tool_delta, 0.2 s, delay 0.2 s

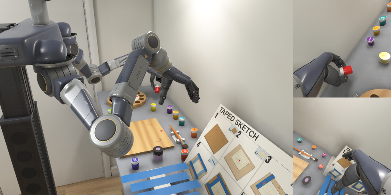R 101 369 789, 0 100 0, 97 0 23, 96, tips 15 -12 123, 21 106 124, 4 106 125, -13 107 122, -28 104 102. L 56 586 1434, 0 100 -2, -99 1 12, 24, tips 15 -27 124, 24 -66 126, 6 -66 125, -10 -41 57, -21 -40 52. Base. Camera 673, -1 41 91, 100 2 0

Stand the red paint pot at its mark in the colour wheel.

R500500500 L504501499500464501486t503485496i499509498m500507498r500497498l500499499 B500500500
